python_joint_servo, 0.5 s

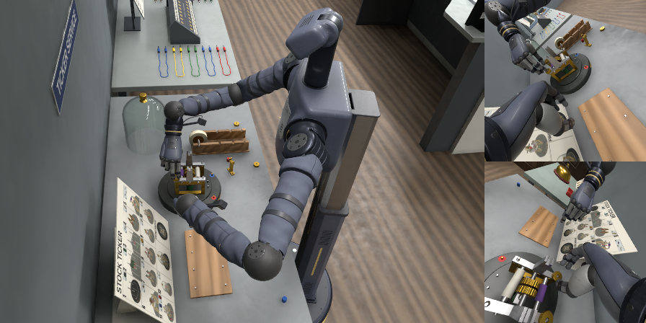R joints 43 21 -52 92 74 -75 -45, 477 10 161, 0 5 -100, -7 100 5, 29, tips 15 26 124, 23 70 125, 6 70 125, -10 40 66, -21 39 59. L joints 52 71 -78 118 92 -44 -41, 394 215 153, 0 0 -100, -23 97 0, 15, tips 15 -25 124, 15 -68 126, 6 -43 74, -10 -40 66, -21 -39 60. Torso joints 830. Base. Camera 251 1100 1311, -1 -72 -70, -99 -7 8
right.servo_j([0.753, 0.362, -0.901, 1.599, 1.286, -1.305, -0.779])
right.gripper.move(0.029)
right.move_thumb(0.015, 0.026, 0.124)
right.move_index(0.023, 0.070, 0.125)
right.move_middle(0.006, 0.070, 0.125)
right.move_ring(-0.010, 0.040, 0.066)
right.move_little(-0.021, 0.039, 0.059)
left.servo_j([0.907, 1.236, -1.354, 2.057, 1.598, -0.766, -0.713])
left.gripper.move(0.015)
left.move_thumb(0.015, -0.025, 0.124)
left.move_index(0.015, -0.068, 0.126)
left.move_middle(0.006, -0.043, 0.074)
left.move_ring(-0.010, -0.040, 0.066)
left.move_little(-0.021, -0.039, 0.060)
torso.move(0.830)
base.move(0.000, 0.000, 0.000)

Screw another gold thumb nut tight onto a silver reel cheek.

right.servo_j([0.734, 0.355, -0.908, 1.555, 1.305, -1.289, -0.867])
right.gripper.move(0.032)
right.move_thumb(0.015, 0.023, 0.124)
right.move_middle(0.006, 0.071, 0.125)
right.move_little(-0.021, 0.039, 0.060)
left.move_thumb(0.015, -0.026, 0.124)
left.move_middle(0.006, -0.044, 0.074)
left.move_little(-0.022, -0.039, 0.059)
